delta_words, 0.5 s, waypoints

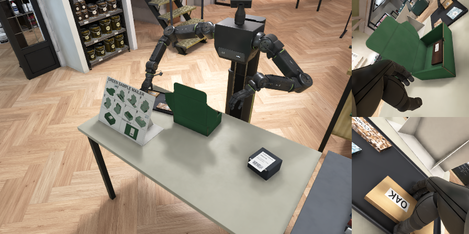R -246 1006 1570, 0 100 0, -44 0 -90, 64, tips 12 -2 105, 18 80 105, 3 69 105, -11 69 102, -23 69 92. L 302 860 1159, -17 97 -19, 98 18 5, 35, tips 12 -15 104, 18 -63 105, 3 -63 105, -11 -64 102, -23 -66 92. Base. Camera 1023, -3 62 78, 100 5 0

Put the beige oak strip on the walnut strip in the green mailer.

R up 29 close 8t500508500i500494501m500494500r500498500l500499500 L open 1t500500501i500499500m500500500r500500500l500500500 B500500500
